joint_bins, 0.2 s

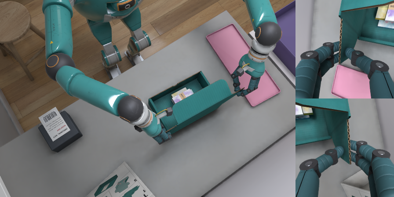R joints 117 51 -58 57 -88 81 -142, 722 -141 1010, 33 33 -88, 94 -14 30, 2, tips 0 -10 146, 12 9 146, -12 9 147. L joints 115 56 -58 60 -87 82 -142, 717 176 1011, 34 -32 -88, -94 -17 -30, 1, tips 0 9 146, 12 -9 147, -12 -9 148. Torso joints 373. Base. Camera 834 -281 1948, -25 15 -96, 48 88 1

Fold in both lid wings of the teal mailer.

128 128 128 129 127 128 131 2 128 124 128 128 125 128 128 131 128 128 129 127 131 127 127 134 0 128 121 123 128 133 125 128 132 125 128 128 128 128
